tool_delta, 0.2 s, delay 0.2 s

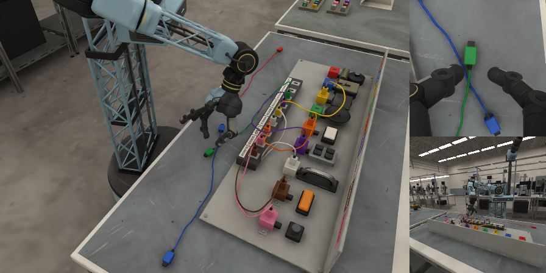R 26 717 750, -29 93 -24, -75 -7 66, 31, tips 0 -31 176, 30 114 165, 0 24 178, -30 113 165. Base. Camera 773, 0 69 72, 100 0 0

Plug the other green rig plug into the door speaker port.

R487500522493500499499t500502500i500510492m500502500r500511492 B500500500
